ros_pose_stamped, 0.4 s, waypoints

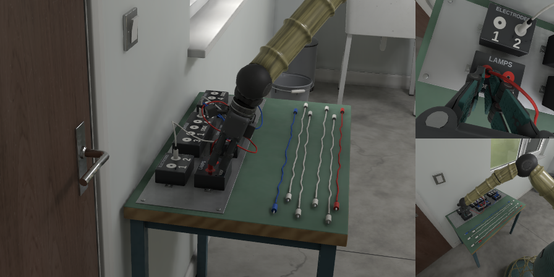R 890 59 76, 33 -6 -94, -15 -99 1, 12. Camera 845 1581 802, 5 -91 -40, -100 -6 2
pose: {position: {x: 0.8897, y: 0.0595, z: 0.0760}, orientation: {x: 0.983, y: -0.072, z: 0.170, w: 0.017}}
gripper: {position: 0.0117}

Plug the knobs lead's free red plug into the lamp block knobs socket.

pose: {position: {x: 0.8898, y: 0.0594, z: 0.0603}, orientation: {x: 0.984, y: -0.072, z: 0.165, w: 0.018}}
gripper: {position: 0.0000}
